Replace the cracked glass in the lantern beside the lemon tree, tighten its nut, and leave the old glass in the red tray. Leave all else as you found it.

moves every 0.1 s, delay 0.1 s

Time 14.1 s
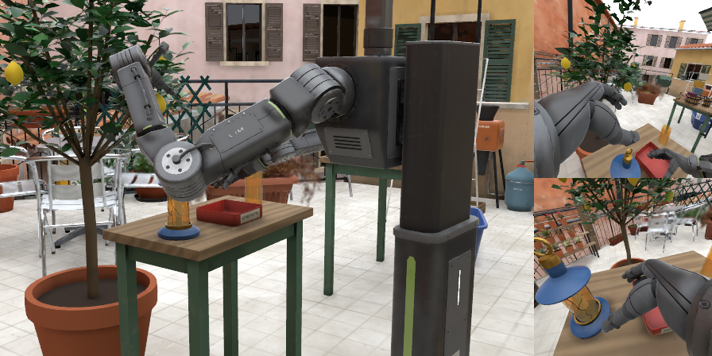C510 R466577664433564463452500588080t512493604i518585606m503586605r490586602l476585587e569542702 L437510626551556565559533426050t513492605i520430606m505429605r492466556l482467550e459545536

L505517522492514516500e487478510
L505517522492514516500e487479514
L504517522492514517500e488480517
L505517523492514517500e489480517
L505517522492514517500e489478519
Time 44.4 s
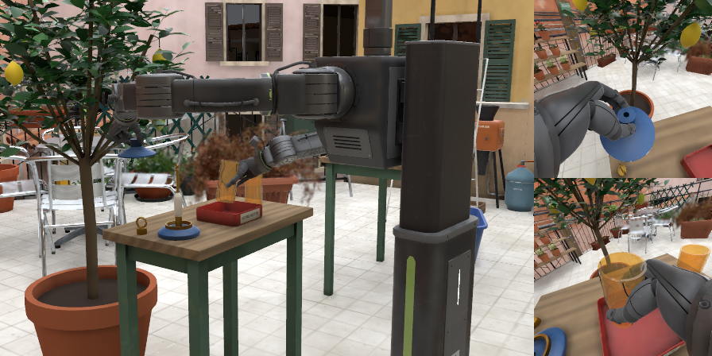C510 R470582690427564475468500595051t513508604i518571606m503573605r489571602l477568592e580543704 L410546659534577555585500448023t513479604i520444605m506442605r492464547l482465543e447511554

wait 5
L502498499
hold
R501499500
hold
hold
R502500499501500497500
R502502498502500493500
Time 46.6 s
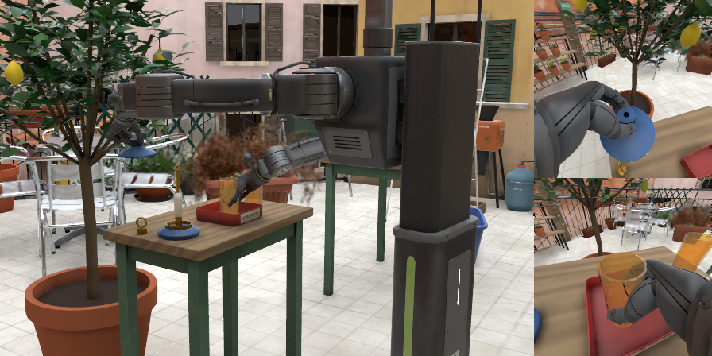C510 R471595689440578480468500595051t512508604i518571605m503573605r489571602l477568592e574545702 L410546659534577555585500448023t513479604i520444605m506442605r492464547l482465543e447511554

Lm499508497
hold
Rt500509500i500497500m500497500r500498500
R501498500t500499500i500499500m500499500r500499500
R501497500i500501500m500501500r500501500l500501500
Rt500499500i500502500m500502500r500502500l500502500
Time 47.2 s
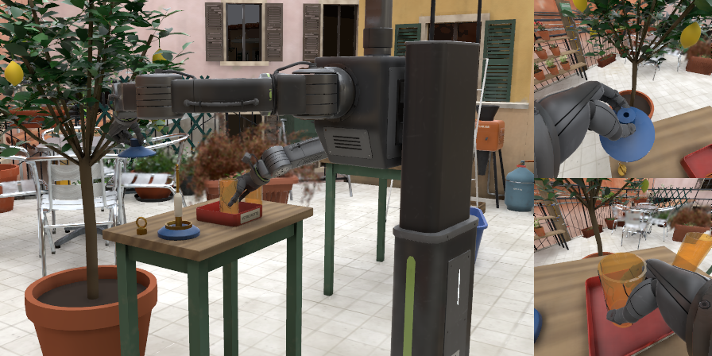C510 R471595689440578480468500595053t512506605i518571605m503573605r489571602l477568592e574544702 L410546659534577555585500448023t513479604i520444605m505443605r492464547l482465543e447511554

R502493500t500499500i500503500m500503500r500503500l500503500
R503485500t500498500i500503500m500503500r500503500
R506474501t501492500i500508500m500508500r500508500l500510498
R509463502499501501500t501490500i500510500m500509500r500510500l500512497e508483510
R513453504499502503500m500506500e512479512
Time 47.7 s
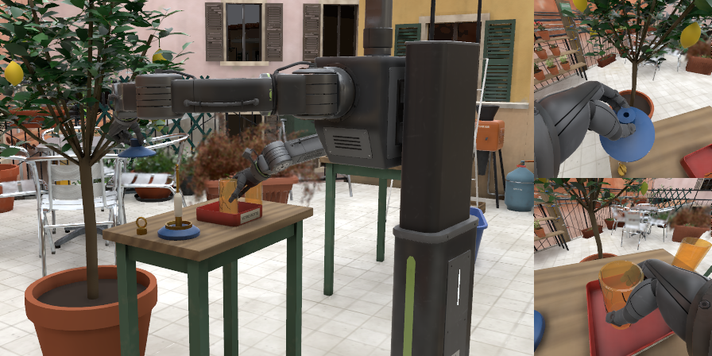C510 R472589689440578480468500595066t512501605i518578605m503580605r489578603l477577591e575541704 L410546659534577555585500448023t513479604i520444605m505443605r492464547l482465543e447511554

R517447506499503504500m500502500l500504498e516477513
R521449515499504504500e522477513
R525458527499505505500e530480512
R528473540499505505500e538484510
R529488549499504505500e541488507
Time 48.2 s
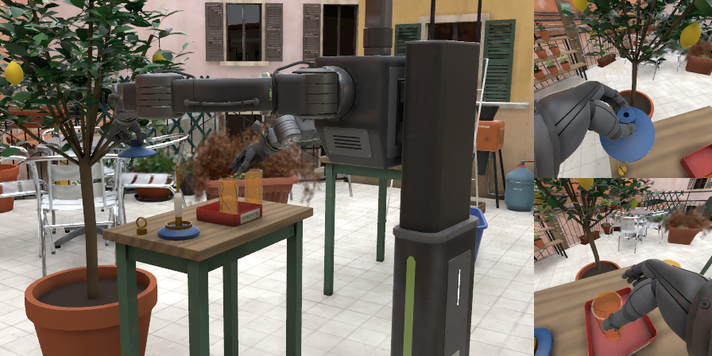C510 R479569696435574483474500597076t512495604i518584605m503584605r489583603l477581589e586532710 L410546659534577555585500448023t513479604i520444605m505443605r492464547l482465543e447511554

R529499553499504505500e541491504
R529505555499504505500e538494501
R528506556499504505500e534493500
R528506556499504504500
R527506554499504504500
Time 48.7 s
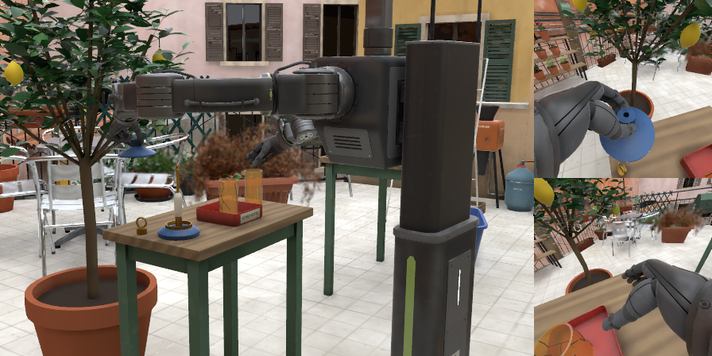C510 R491569719428568485479500598076t512495604i518584605m503584605r489583603l477581589e603529710 L410546659534577555585500448023t513479604i520444605m505443605r492464547l482465543e447511554

R526505550499504504500
R522504541499504503500
R516503530500503503500
R510502519
hold
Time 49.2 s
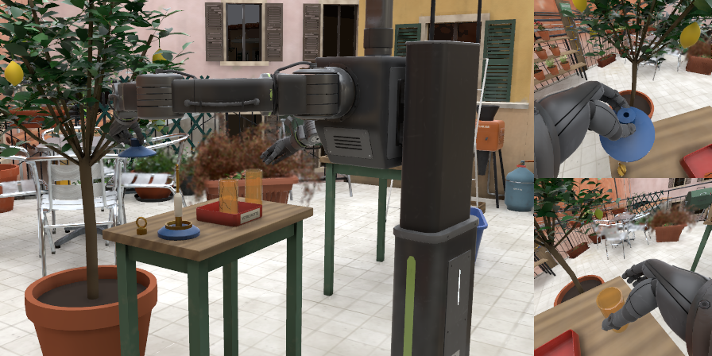C510 R499571737425565488484500599076t512495604i518584605m503584605r489583603l477581589e610527710 L410546659533577555585500448023t513479604i520444605m505443605r492464547l482465543e447511554

hold
R501499500
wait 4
R500499498
hold
hold
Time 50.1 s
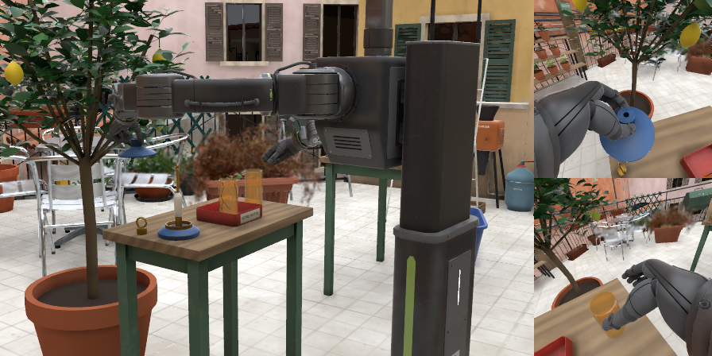C510 R500571740424564489485500599076t512495604i518584605m503584605r489583603l477581589e610528709 L410546659533577555585500448023t513479604i520444605m505443605r492464547l482465543e447511554

hold
R498506498t500501500i500498500m500498500r500499500l499501499
R495515498t500505501i500497501m500499500
R491527497t500501500i500499500m500499500e485514499
R488536497e480519498
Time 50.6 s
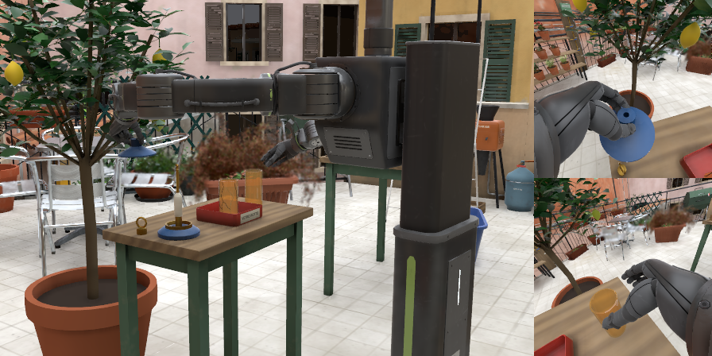C510 R499575739424564489485500599072t513498605i518582606m503583605r489583602l477580590e608530709 L410546659533577555585500448023t513479604i520444605m505443605r492464547l482465543e447511554

R485541497e476523496
R484543497
R484540496
R486535496 Lt500486496m500507497
R489526497
